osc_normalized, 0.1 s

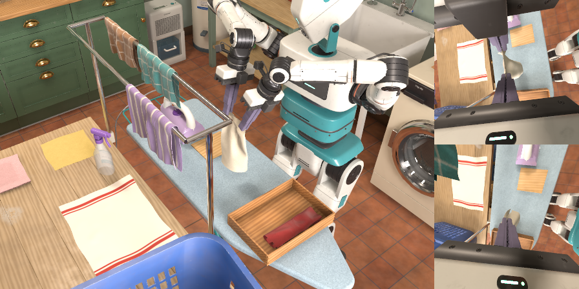R 458 -68 1192, 20 -2 -98, -98 8 -20, 2. L 466 22 1185, 17 -36 -92, -98 8 -21, 2. Base. Camera 1276 843 2102, -49 -58 -66, -76 65 -1

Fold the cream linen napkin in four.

[-0.025, 0.002, -0.009, 0.000, 0.000, 0.000, 0.95, -0.022, 0.001, -0.010, 0.000, 0.000, 0.000, 0.95, 0.000, 0.000, 0.000]
